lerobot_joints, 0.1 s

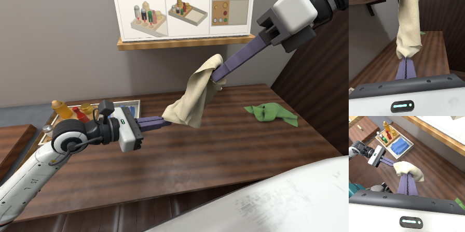R joints 126 79 -88 127 117 -80 29, 379 -222 1133, 39 43 -81, 48 -85 -22, 2. L joints 37 30 -49 120 -112 49 -15, 411 -92 965, 20 -90 -38, -98 -22 0, 2. Torso joints 336. Base. Head -19 49. Camera 144 -25 1302, 62 -21 -75, -32 -95 0
{"right_j1.pos": 126.4, "right_j2.pos": 79.3, "right_j3.pos": -87.5, "right_j4.pos": 127.1, "right_j5.pos": 116.6, "right_j6.pos": -80.0, "right_j7.pos": 28.5, "right_grip.pos": 2, "left_j1.pos": 37.3, "left_j2.pos": 30.4, "left_j3.pos": -49.4, "left_j4.pos": 120.2, "left_j5.pos": -111.9, "left_j6.pos": 49.0, "left_j7.pos": -15.2, "left_grip.pos": 2, "t1.pos": 335.6, "forward.pos": 0.0, "left.pos": 0.0, "turn_left.pos": 0.0, "pan.pos": -18.8, "tilt.pos": 48.7}

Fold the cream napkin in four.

{"right_j1.pos": 124.9, "right_j2.pos": 80.9, "right_j3.pos": -87.6, "right_j4.pos": 127.3, "right_j5.pos": 116.9, "right_j6.pos": -79.7, "right_j7.pos": 21.2, "right_grip.pos": 0, "left_j1.pos": 41.6, "left_j2.pos": 32.8, "left_j3.pos": -47.7, "left_j4.pos": 120.2, "left_j5.pos": -103.2, "left_j6.pos": 53.5, "left_j7.pos": -18.3, "left_grip.pos": 4, "t1.pos": 335.6, "forward.pos": 0.1, "left.pos": 0.1, "turn_left.pos": 0.0, "pan.pos": -18.7, "tilt.pos": 48.7}
